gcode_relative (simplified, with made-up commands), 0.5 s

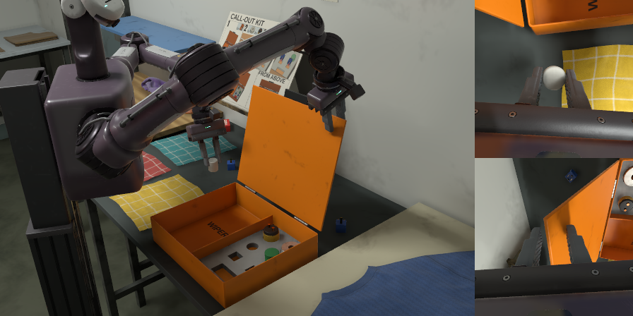R 611 -127 1134, 23 30 -93, -85 -40 -34, 32. L 342 190 913, 8 -32 -94, -97 -23 0, 29. Base. Camera 175 -1244 1646, 15 88 -45, 98 -20 -6

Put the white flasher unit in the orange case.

T1 G91 G1 X1.4 Y-0.3 Z-1.0
T2 G91 G1 X10.4 Y-95.7 Z0.5 A-0.6 B0.1 C4.6 S26.1
